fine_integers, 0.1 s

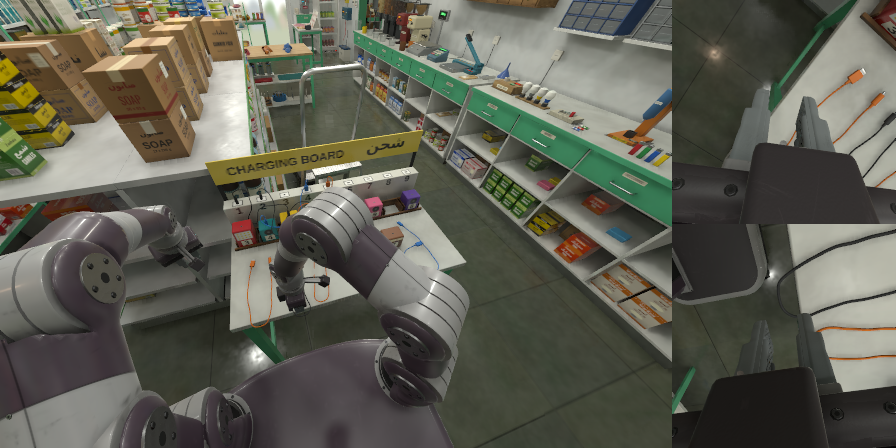R 318 7 89, 0 -1 -100, 100 0 0, 24. L 472 275 235, 29 15 -94, 45 -89 -1, 25. Base. Camera 13 -25 776, 64 -19 -74, -29 -96 0
31807,702,8921,22175,22213,-88,2352,47195,27478,23514,-29348,-7037,-4910,2542,0,0,0

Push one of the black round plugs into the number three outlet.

31853,668,8945,22173,22210,-75,2352,47180,27473,23521,-29346,-7036,-4922,2542,2370,2082,0
